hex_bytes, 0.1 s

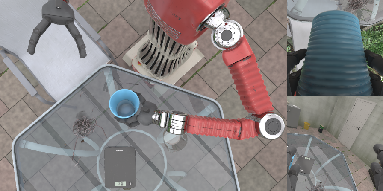R -267 622 186, -2 11 -99, -91 -42 -3, 126, tips 18 -74 147, 18 74 147, -18 74 147, -18 -74 147. L -79 865 17, -82 53 23, -42 -26 -87, 90, tips 19 54 147, 18 -53 147, -18 -57 147, -18 56 147. Camera 1164, -1 100 8, 100 1 0

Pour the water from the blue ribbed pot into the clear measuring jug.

80080080080080080000080080080080080080080080080080080080087E87572C77281A800660800800800800800800800800800800800800
